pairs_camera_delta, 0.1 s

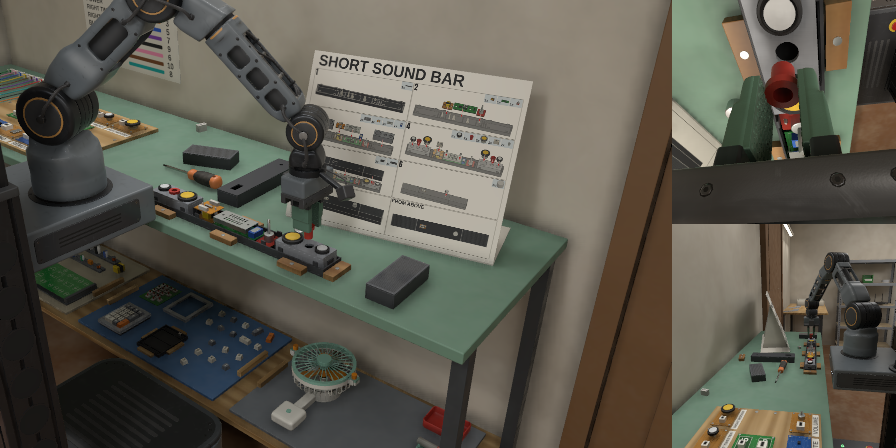R -55 -5 1321, -3 89 46, -56 36 -74, 21. Base. Camera 695, 4 -89 -46

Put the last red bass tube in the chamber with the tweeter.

position x=+3 y=+6 z=-4 rotation rx=+0.0 ry=+0.8 rz=+1.2 grip=-21 | base forward=+0 left=+0 turn_left=+0.0
